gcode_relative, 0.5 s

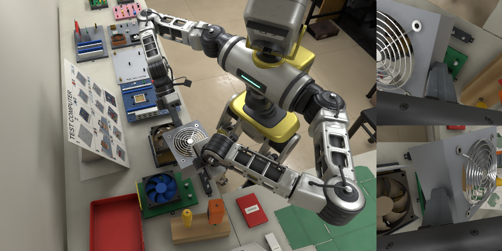R 318 -124 201, 18 67 -72, 19 69 70, 0. L 367 48 202, -8 -32 -94, 24 91 -33, 0. Base. Camera 696 344 996, -41 -45 -80, -73 68 -1

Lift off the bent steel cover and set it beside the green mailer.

T1 G91 G1 X-17.0 Y90.8 Z-0.2 A-0.1 B0.6 C6.3 S0.0
T2 G91 G1 X-35.8 Y94.4 Z-0.6 A-0.4 B0.1 C6.2 S0.0
